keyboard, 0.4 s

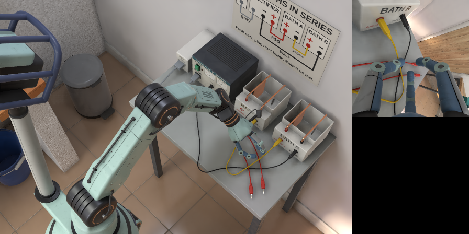R 240 1463 706, 60 64 -48, -29 -38 -88, 27, tips 0 -22 147, 19 11 147, -19 11 146. Base. Camera 2391, -4 86 51, 100 4 0

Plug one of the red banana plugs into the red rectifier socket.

> d7 f3 s20 i1 e16 j1 x1
